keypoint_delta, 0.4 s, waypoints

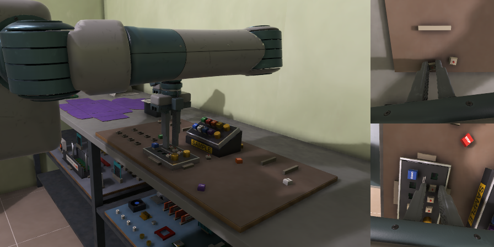R -39 343 951, 0 100 0, 78 0 62, 26. L -78 364 1355, 0 100 0, -69 0 -72, 15. Base. Camera 397, 1 28 96, 100 -3 0

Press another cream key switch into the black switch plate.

R545426515504501491498500510 L500483497505500505496500495 B500500500
